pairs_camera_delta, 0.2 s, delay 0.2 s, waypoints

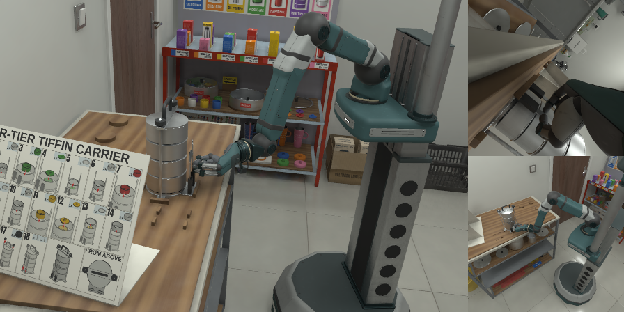R -119 24 1368, -100 -3 -1, -1 44 -90, 0, tips 18 34 107, 19 54 109, 7 44 64. Base. Camera 1620, 6 -89 -45

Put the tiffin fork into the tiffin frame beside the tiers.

position x=+0 y=-2 z=-1 rotation rx=+0.2 ry=-0.3 rz=+0.3 grip=-1 thumb thumb_x=+0 thumb_y=+5 thumb_z=-2 index index_x=+1 index_y=-5 index_z=-3 middle middle_x=+0 middle_y=+0 middle_z=+1 | base forward=+0 left=+0 turn_left=+0.0
